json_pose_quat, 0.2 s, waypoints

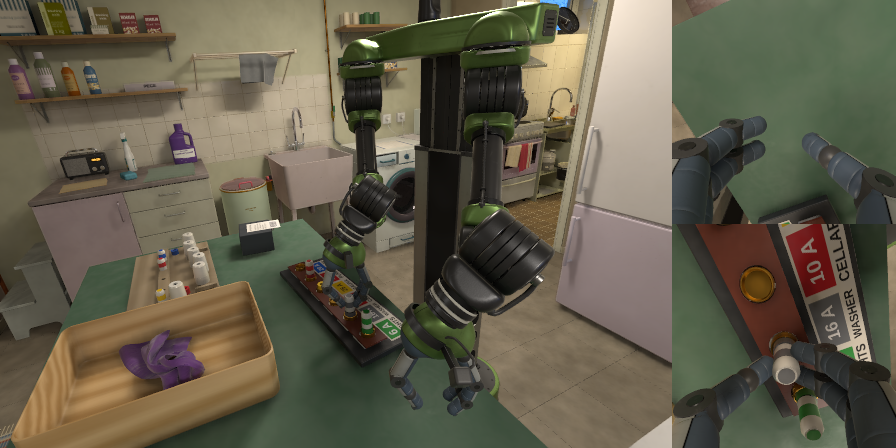R 502 169 79, -1 3 -100, -91 42 2, 13, tips 0 -16 145, 12 14 146, -12 14 146. L 598 471 113, 0 0 -100, 77 -63 0, 30, tips 0 24 145, 12 -23 147, -12 -23 147. Base. Camera 902 685 529, -55 -74 -38, -78 62 -7
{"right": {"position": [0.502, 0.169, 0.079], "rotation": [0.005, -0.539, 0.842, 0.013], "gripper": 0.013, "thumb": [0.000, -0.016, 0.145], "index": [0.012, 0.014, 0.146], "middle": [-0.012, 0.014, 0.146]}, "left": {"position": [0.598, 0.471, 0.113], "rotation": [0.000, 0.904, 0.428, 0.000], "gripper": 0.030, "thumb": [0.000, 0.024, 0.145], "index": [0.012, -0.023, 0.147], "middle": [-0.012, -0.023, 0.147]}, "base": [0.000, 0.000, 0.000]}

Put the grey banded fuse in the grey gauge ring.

{"right": {"position": [0.502, 0.169, 0.086], "gripper": 0.020, "thumb": [0.000, -0.020, 0.146], "index": [0.012, 0.018, 0.147], "middle": [-0.012, 0.018, 0.147]}, "left": {"position": [0.599, 0.470, 0.114], "rotation": [-0.003, 0.904, 0.427, 0.000], "thumb": [0.000, 0.024, 0.146]}}
